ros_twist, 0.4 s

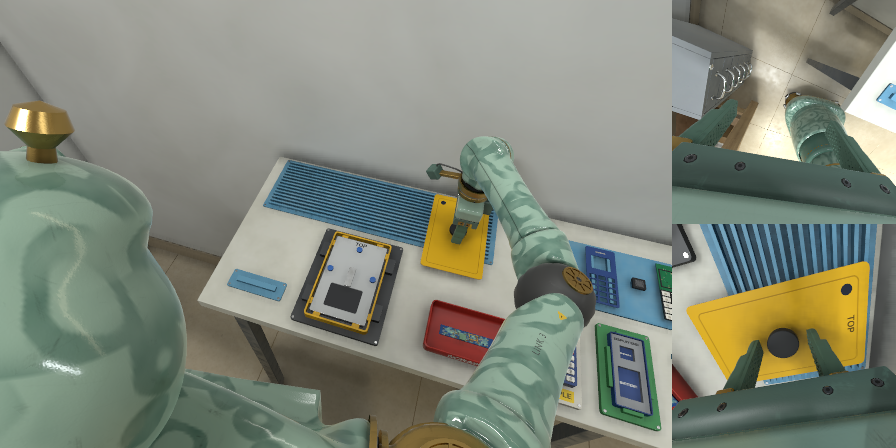R 600 -355 36, -1 0 -100, 99 -17 -1, 55. L 388 323 132, 0 0 -100, 0 -100 0, 110. Base. Camera 64 -167 751, 58 9 -81, 14 -99 -1

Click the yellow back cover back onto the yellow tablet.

right_twist: {linear: {x: -0.002, y: -0.001, z: -0.009}, angular: {x: 0.00, y: 0.00, z: 0.00}}
right_gripper: {position: 0.015}
left_twist: {linear: {x: 0.000, y: 0.000, z: 0.000}, angular: {x: 0.00, y: 0.00, z: 0.00}}
left_gripper: {position: 0.110}
cmd_vel: {linear: {x: 0.000, y: 0.000}, angular: {z: 0.000}}
